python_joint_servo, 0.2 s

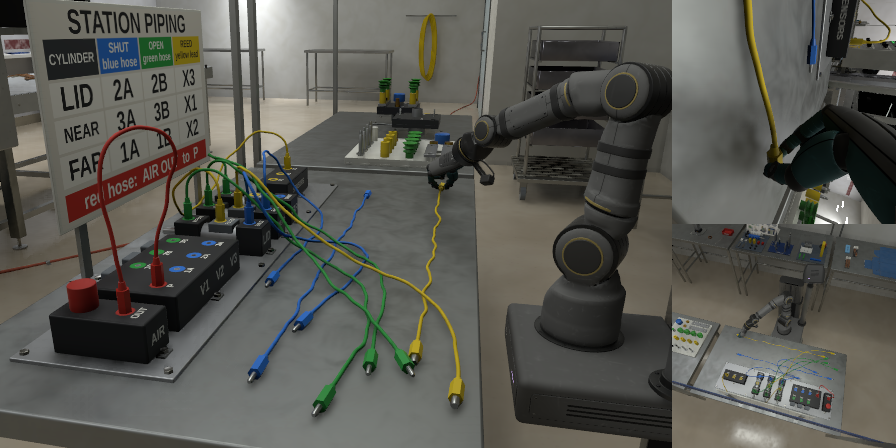R joints 24 -14 -26 128 1 12 -70, 322 -338 14, -4 -69 -72, 100 0 -5, 1, tips 14 30 104, 13 51 106, 5 37 57. Torso joints 350. Base. Camera 293 1011 357, 19 -93 -31, -98 -20 0
arm.servo_j([0.425, -0.245, -0.447, 2.238, 0.026, 0.208, -1.219])
arm.gripper.move(0.001)
arm.move_thumb(0.014, 0.030, 0.104)
arm.move_index(0.013, 0.051, 0.106)
arm.move_middle(0.005, 0.037, 0.057)
torso.move(0.350)
base.move(0.000, 0.000, 0.000)

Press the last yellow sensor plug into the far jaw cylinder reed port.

arm.servo_j([0.483, -0.293, -0.349, 2.120, 0.008, 0.431, -1.092])
arm.gripper.move(0.000)
arm.move_thumb(0.014, 0.043, 0.100)
arm.move_index(0.015, 0.036, 0.100)
arm.move_middle(0.005, 0.037, 0.055)
